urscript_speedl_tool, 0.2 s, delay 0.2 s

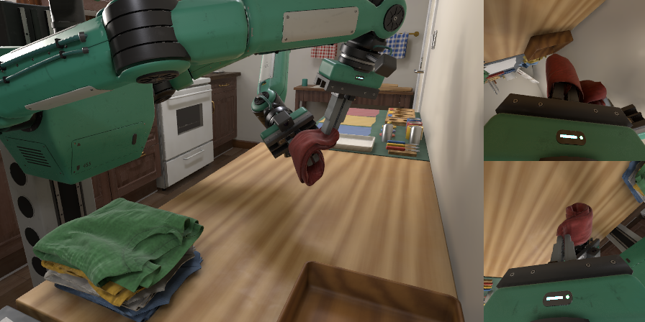R 170 144 631, -25 96 15, -92 -19 -34, 3. L 128 194 604, 30 28 -91, 84 -52 11, 4. Base. Camera 352, 0 32 95, 100 1 0

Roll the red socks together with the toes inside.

speedl(in_tool([-0.002, 0.000, -0.002, 0.00, 0.00, 0.00]), a=5) # right
rq_move(253) # right
speedl(in_tool([0.001, 0.000, 0.002, 0.00, 0.00, 0.00]), a=5) # left
rq_move(255) # left
set_base([0.000, 0.000, 0.00])
